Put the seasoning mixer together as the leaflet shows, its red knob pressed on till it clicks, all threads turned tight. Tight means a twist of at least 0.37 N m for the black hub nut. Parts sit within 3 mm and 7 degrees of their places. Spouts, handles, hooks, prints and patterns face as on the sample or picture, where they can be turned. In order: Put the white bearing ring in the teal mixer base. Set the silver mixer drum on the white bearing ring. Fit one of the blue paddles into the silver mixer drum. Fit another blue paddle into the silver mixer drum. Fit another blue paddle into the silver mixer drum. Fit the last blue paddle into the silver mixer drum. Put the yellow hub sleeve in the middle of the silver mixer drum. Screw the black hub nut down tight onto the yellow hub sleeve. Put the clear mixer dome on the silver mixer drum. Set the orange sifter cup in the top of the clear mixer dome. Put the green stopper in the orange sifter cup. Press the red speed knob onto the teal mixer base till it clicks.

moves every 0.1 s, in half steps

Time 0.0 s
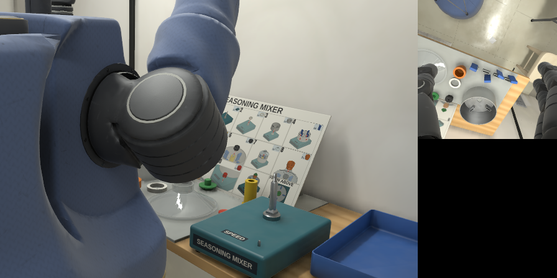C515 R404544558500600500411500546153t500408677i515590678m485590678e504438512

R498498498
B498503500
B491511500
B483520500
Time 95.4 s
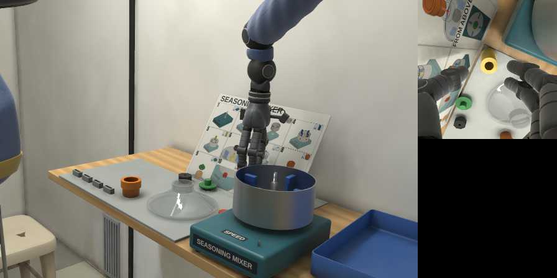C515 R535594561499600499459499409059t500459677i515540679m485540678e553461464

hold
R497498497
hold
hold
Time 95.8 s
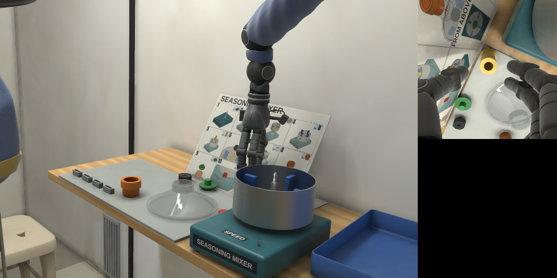C515 R535594560499600500459499409059t500459677i515540679m485540678e553462464

hold
R496512499t500505500i500494500m500495500
R496528499
R496538499t500505500i500494500m500495500e496520511
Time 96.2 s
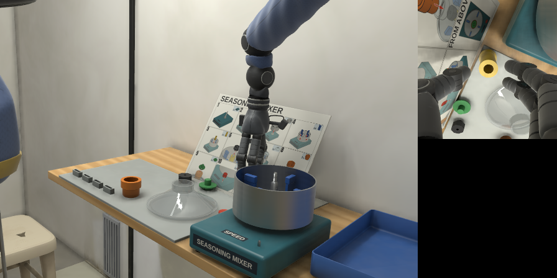C515 R535599560499600499459499409051t500463677i515535679m485536678e553464464

R496540499t500505500i500494500m500495500
R496532499t500505500i500494500m500495500
R498520498t500505500i500494500m500495500
R498506498t500505500i500494500m500495500
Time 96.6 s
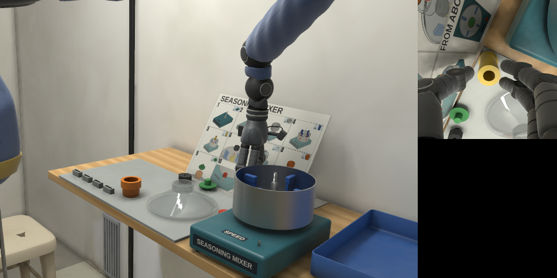C515 R535605560499600499459499409039t500468677i515529679m485530678e552467466

R498500498t500505500i500494500m500495500
Rt500505500i500494500m500495500
Rt500505500i500494500m500495500
Rt500505500i500494500m500495500
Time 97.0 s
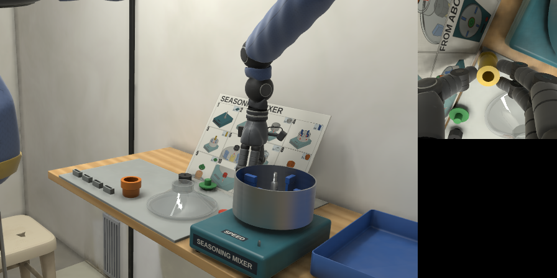C515 R535605560499600500459499409028t500473677i515523679m485524678e553468466

Rt500500499i500499499m500495500
Rt500499500m500495500
Rt500503499i500496498m500499499
R498496498t500510497i500492498m500497498
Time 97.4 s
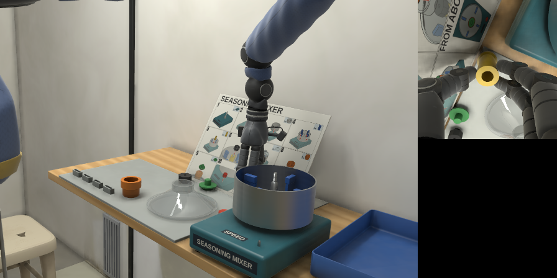C515 R535605560499600500459499409027t500473677i515523678m485522678e553468466

Rt500513496i500490498m500495498
Rm500494498
Ri500490497m500493498
Ri500489497
Rt500511497
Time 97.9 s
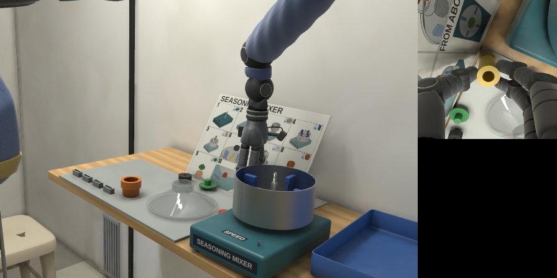C515 R535605560499600500459499409025t500475676i515522679m485522678e553468466

R498488498m500493498
R498476498m500492498
R498454500t500512496i500489496
R496428501i500488496
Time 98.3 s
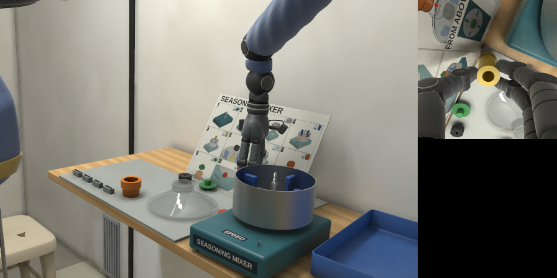C515 R535599561499600500459500409025t500475677i515522679m485521678e553465465

R496402499m500492497
R496386499t500513496e499442486
R498380490t500514495i500487496m500491497e499436480
R501384475e503442469
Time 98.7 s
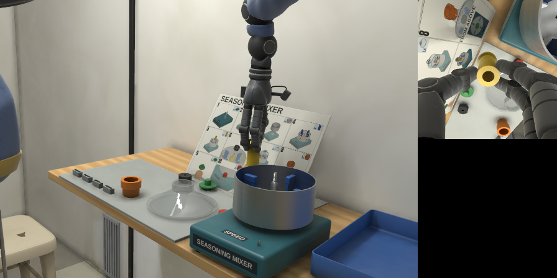C515 R535575559500600500459500409024t500475676i515522679m485521678e554452460

R505400452
R510416426498500498500
R515438402496500499500
R514460390
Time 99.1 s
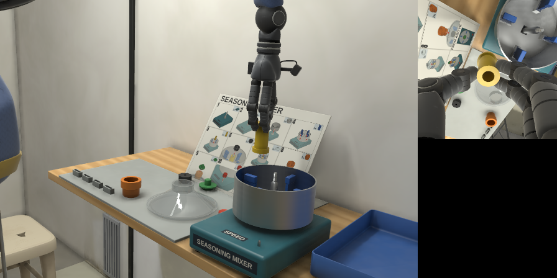C515 R538559542500600500459500409024t500475676i515522679m485521678e558443443

R515476384496500499500e527496404
R516484381e523498403
R513492395496500499500e519506412
R512502407e511496424
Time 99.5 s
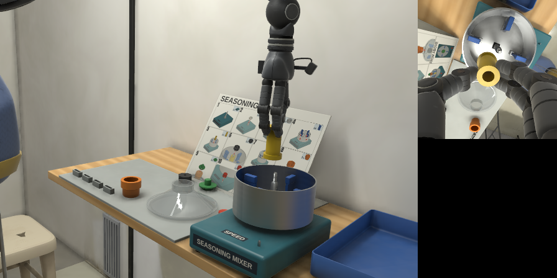C515 R542556518502600498459499409024t500475676i515522679m485521678e564442420

R507510439496500501500e502488456
R501518469
R498516490
R498506498
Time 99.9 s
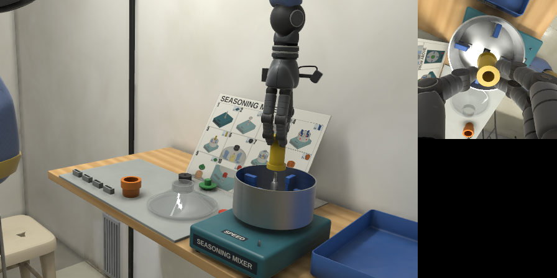C515 R543560512501600497459497409024t500475676i515522679m485521678e564442414

hold
hold
hold
hold
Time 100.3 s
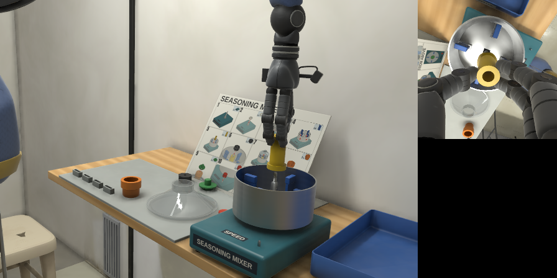C515 R543560511501600497459497409024t500475676i515522679m485521678e565442414

hold
R496496499
R496496499
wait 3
R496502499
R496506501
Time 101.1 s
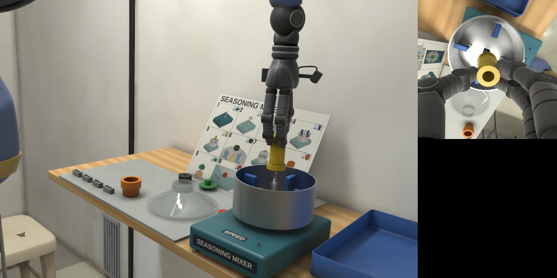C515 R543560512501600497459497409024t500475676i515522679m485521678e565442414

R496508501
R496508499
R497508497
R498506498
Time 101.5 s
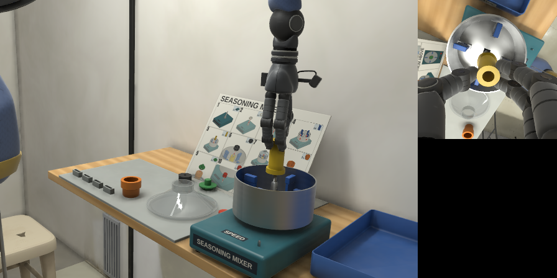C515 R543563512501600497459497409024t500475676i515522679m485521678e565443415

R498506498
R496508499
R496508499
R496506499
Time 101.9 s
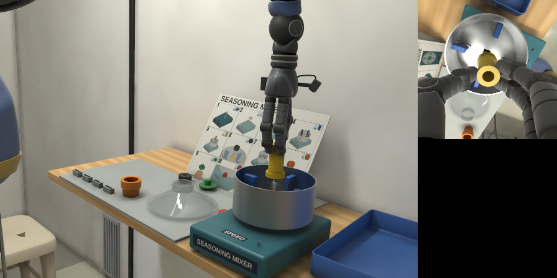C515 R543565512501600497459497409024t500475676i515522679m485521678e565444415

R498506498
R498508498
R496508499
R496506499
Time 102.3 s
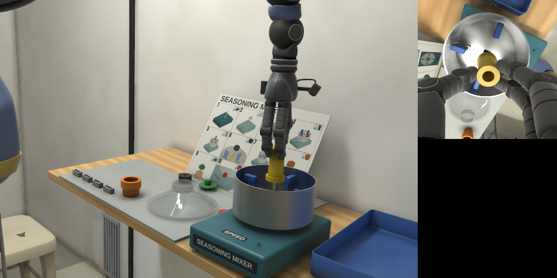C515 R543567512501600497459497409024t500475676i515522679m485521678e565445416

R496506501
R498508500
R498508498e499502506
R498506498
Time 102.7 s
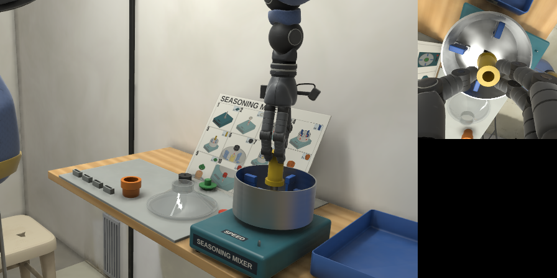C515 R543570512501600496459497409024t500475676i515522679m485521678e565446417

hold
hold
hold
R496504499
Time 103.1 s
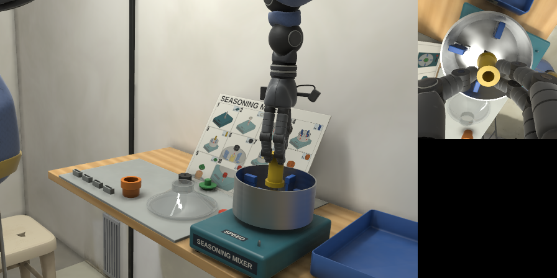C515 R543571512501600497459497409024t500475676i515522679m485521678e565446417

R496514499
R496526499
R498534498
R497540497
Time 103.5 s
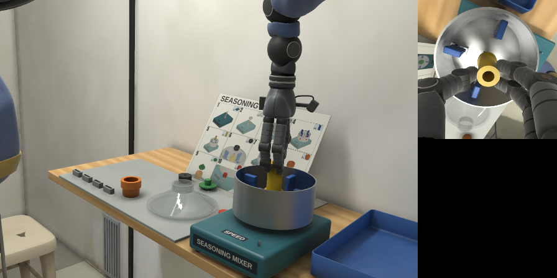C515 R543577512501600496459497409024t500475676i515522679m485521678e566449418

R498540498
R496538499
R496530499e502514508
R498522498
